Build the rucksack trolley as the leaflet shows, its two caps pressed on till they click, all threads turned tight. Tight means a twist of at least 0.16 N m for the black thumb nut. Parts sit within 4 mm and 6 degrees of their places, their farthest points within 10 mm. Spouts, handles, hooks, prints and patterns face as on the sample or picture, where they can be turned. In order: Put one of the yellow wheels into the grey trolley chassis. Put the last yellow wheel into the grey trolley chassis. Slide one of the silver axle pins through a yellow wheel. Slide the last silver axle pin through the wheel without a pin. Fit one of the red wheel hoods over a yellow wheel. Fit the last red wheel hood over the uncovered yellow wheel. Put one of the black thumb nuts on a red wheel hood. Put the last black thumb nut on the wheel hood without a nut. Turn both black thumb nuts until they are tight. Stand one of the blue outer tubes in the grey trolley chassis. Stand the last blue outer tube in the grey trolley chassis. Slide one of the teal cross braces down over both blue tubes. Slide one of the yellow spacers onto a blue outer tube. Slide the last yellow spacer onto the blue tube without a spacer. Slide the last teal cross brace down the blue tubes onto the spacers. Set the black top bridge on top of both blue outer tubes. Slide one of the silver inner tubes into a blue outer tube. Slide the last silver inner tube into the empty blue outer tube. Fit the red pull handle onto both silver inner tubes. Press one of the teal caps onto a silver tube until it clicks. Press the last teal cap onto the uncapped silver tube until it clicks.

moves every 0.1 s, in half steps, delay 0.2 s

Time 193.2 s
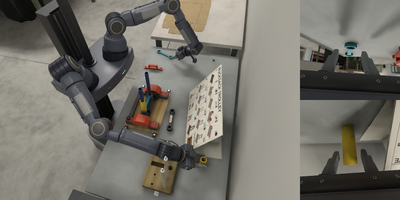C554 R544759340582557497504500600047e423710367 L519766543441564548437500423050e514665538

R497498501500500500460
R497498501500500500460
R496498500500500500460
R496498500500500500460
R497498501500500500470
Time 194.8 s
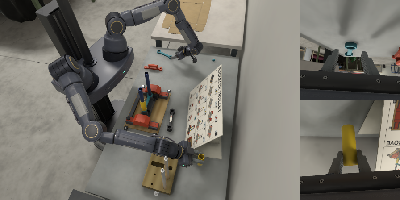C554 R537748341582558497503501600029e412705358 L519766543441564548437500423050e514665538

R408436527497490505500
R413434534498490504500
R419430544498490504500
R427428555498488504500e440466481
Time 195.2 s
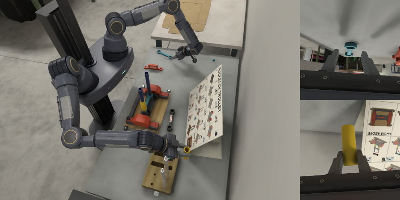C554 R519735346580560501497503600029e393699349 L519766543440564548437500423050e514665538

R438424565498488504500e454466485
R448424572499488502500
R456424577499486502500
R464424580499486502500
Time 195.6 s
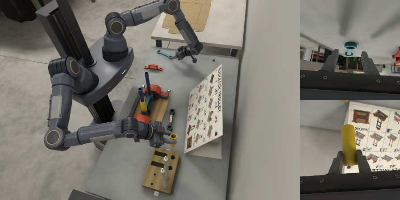C554 R506720359578562506489505599029e382692346 L519766543441564548437500423050e514665538

R468426585499486502500e497462492
R471428588502486501500
R472432589502486501500
R472434594502486501500
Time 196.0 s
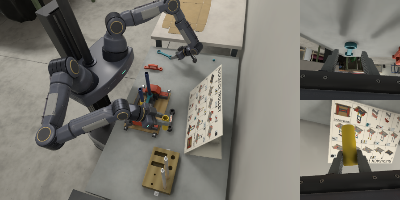C554 R500707373577563512481505598029e381685344 L519766543441564548437500423050e514665538

R471442595503486499500e519470498
R469446601504486497500e523476498 Le499504506
R468456603504486497500e530476502
R466464606503486499500e536480500
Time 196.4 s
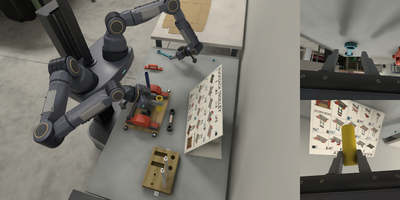C554 R493693395575562521471503596029e384676343 L519766543441564548437500423050e514665538

R466468606504486497500e542482506
R466478611505488496500e549482505
R466484611505488496500e556482509
R464496610504488497500e565492513 Le502504496
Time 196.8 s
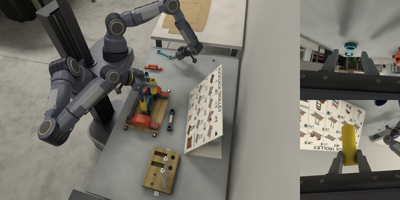C554 R487687417574560529462502593029e392671344 L519766543441564548437500423050e513665539

R464496610504488497500e576494519 Le501500498
R465502603505490496500e579496525
R472506582e572500526
R480512557503496499500
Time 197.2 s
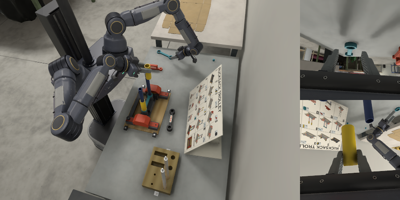C554 R480686439573558536455501589029e407669348 L519766543441564548437500423050e514665539

R489508530
hold
hold
hold
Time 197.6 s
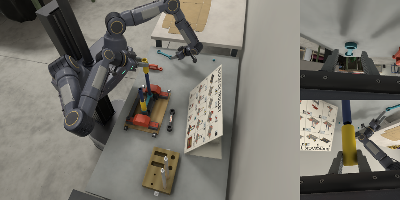C554 R478688447573557538454500589029e415670351 L519766543441564548437500423050e514665539

hold
hold
R496500498
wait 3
R498504499
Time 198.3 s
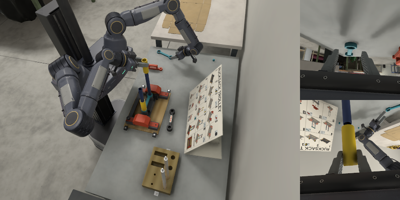C554 R477689447573557538453500589029e415670350 L519766543441564548437500423050e514665539

R498510499
R497516501
R496520500
R496514500
hold
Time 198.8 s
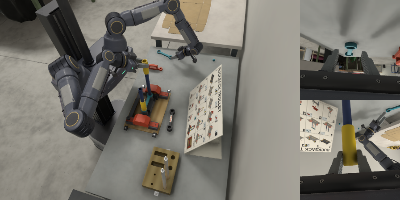C554 R478691447573557538453500589029e414672350 L519766543441564548437500423050e514665539

hold
hold
R498520499
R498544499
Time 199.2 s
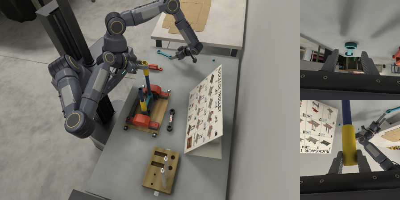C554 R477693447573557538454500589029e414673350 L519766543441564548437500423050e514665539

R498566499e491564504
R497576501e487572504
R496580500e479574505
R496580500e474572507
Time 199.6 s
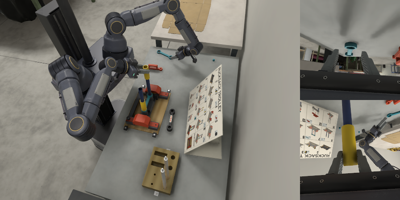C554 R478702447573557538453500589029e413680350 L519766543441564548437500423050e514665539

R496580500e471568508
R498582499e468566510
R498582499e465562511
R496578500e464556513
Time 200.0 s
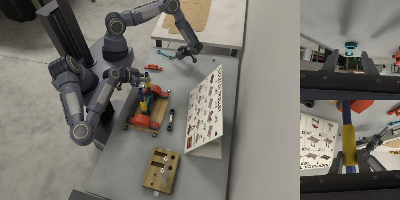C554 R478720447573557538454500589029e408695352 L519766543441564548437500423050e513665539

R496568500e468544510
R496554498e473532509
R498534499e485520508
R498514499
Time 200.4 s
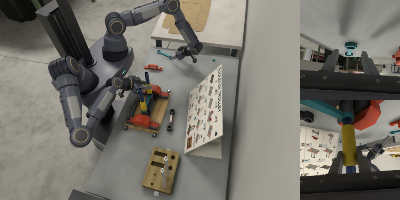C554 R477735447573557538454500589029e401707354 L519766543441564548437500423050e513665539

R497502501
hold
hold
R498502499500500500516
hold
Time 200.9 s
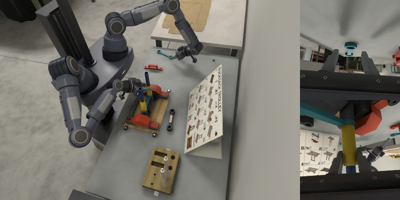C554 R478738447573557538453500589029e399710355 L519766543441564548437500423050e514665539

hold
hold
hold
R497498501
hold
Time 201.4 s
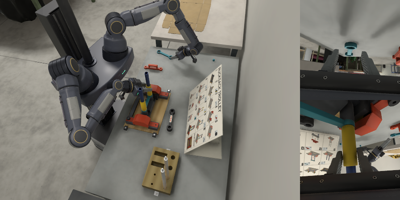C554 R478738447573557538453500589040e399710355 L519766543441564548437500423050e514665539

hold
hold
L482510509
L468524519
L463530524
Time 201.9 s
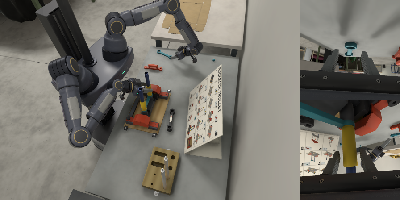C554 R478738447573557538453500589045e399710355 L518767544441564548437500423050e513666539

L471526521
L482516513
L493504505499500497500
L498498499
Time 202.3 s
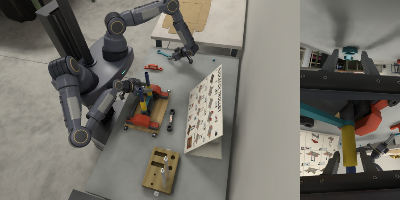C554 R477738447573557538453500589045e399710355 L512773548440564548437500423050e513668542

hold
L498498499500500500460
L498498499500500500460
L498498499500500500460
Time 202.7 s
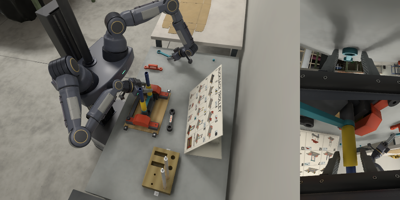C554 R478738447573557538453500589045e399710355 L512773548441565548437500423050e512667542

L498498499500500500460
L498498499500500500490
L498498499500500500490
L497498501500500500490
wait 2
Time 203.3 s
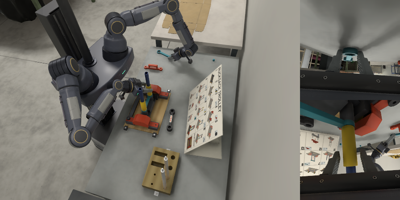C554 R477738447573557538453500589045e399710355 L512773548441565548437500423033e513667542

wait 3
R479484489 L498474495
R457466478 L495446488500496496500
R447450473497500501500 L490420470499486488500e485424517
R455444475496498503500 L484412456497474483500
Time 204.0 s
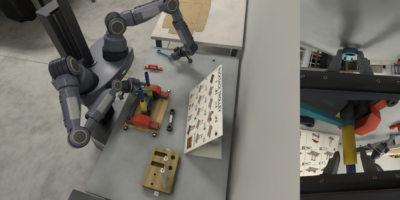C554 R474735445573557538453500589045e395707353 L512768547441565548437501422033e512662542

R470422476493492505500 L483410449497468480500
R486402479491486509500e526334466 L483414446494466481500
R506394488487484512500e535304480 L483424446495466484500e479454510
R522394493486482513500e528302503 L483428446495464484500e462430512
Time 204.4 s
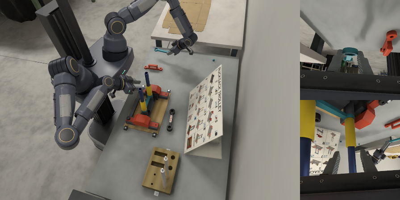C554 R467722440570560539450502587045e393694347 L509752539442573537452506413033e508648545

R536396496486480513500e518320523 L483430449495464484500
R546398494487480512500e511360531 L483430449495464484500
R553414489490480511500e517424524 L483436449495464488500
R557438480490480511500e527478514 L482436448494462490500
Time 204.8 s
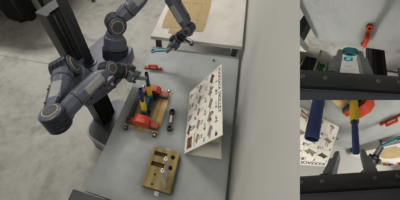C554 R474698438557571541438506578045e400648348 L506736526445582518479507403033e498629548

R557482468493480510500e534522504 L482438448494462490500
R552520459493480510500e535546498 L482438448495462493500
R548558450491478509500e532562494 L481438445494462495500
R542580445489476508500e528572494 L480442447494462495500
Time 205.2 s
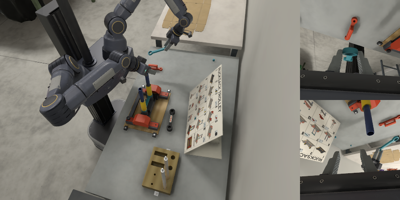C554 R487693432546577544427505568045e406649350 L503723516449586500506504400033e488617549

R535594444489476508500 L477444448493462496500
R531600444491474509500 L475442447492462498500
R525600447492474507500 L476444445491462500500
R523600447493474505500 L475446444491462500500
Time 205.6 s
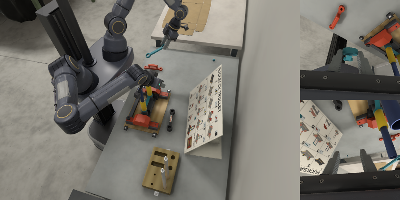C554 R495711421533583546416504554045e412663349 L499711505453587483532499405033e478607547

R520602447495476504500 L471448443490462502500
R519604449495476504500 L469448442491462504500
R518602455495478504500e522568518 L468454439490464506500
R520606461496478503500 L467456434490462506500
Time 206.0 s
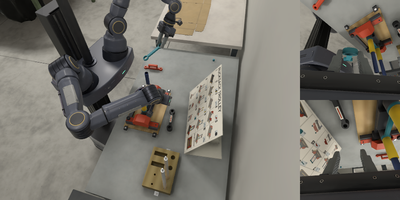C554 R500732411521585548408502538045e416677351 L494701493459585466557494418033e467599544

R518606473497480501500 L467464432489464508500
R515610483497482501500 L466470426488464510500
R513596497497486501500 L465480419487464509500
R507572508498492499500 L464490417487466509500
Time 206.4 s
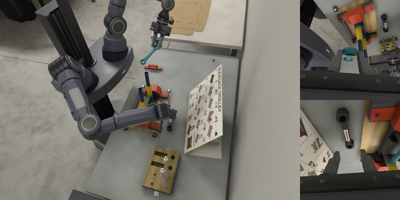C554 R504755405512586549403500524045e422690357 L487693479466580450576493436033e458594540

R504538509498496499500 L465504415486466513500
R501514503 L466516408486466515500
L468528405484468514500e577538517
L467534407485470512500e600556515
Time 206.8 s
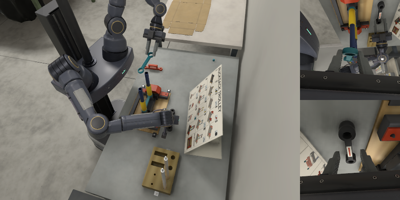C554 R505765406510587549402500520045e424695360 L481693463473573438589494454033e458594539

L472534423488476510500
L481528450495488506500
L487518473496496503500
L494506490
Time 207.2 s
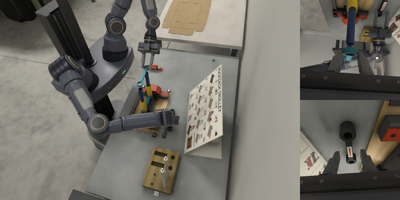C554 R505765406510587549402500520045e425695360 L475701445480565427596499473033e479606541

hold
hold
L498500499500500500500
hold
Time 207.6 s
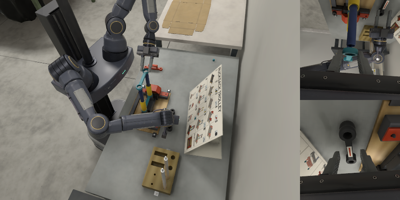C554 R505765406510587549402500520045e424695360 L475702444480565426596499473033e482608542

L499504502500498500500
L501508503502498501500
L501514503
L499518502
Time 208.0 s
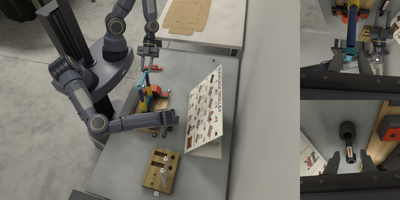C554 R505765406510587549402500520045e424695360 L475702444480565426597500474033e482608542

L497514501
hold
hold
hold
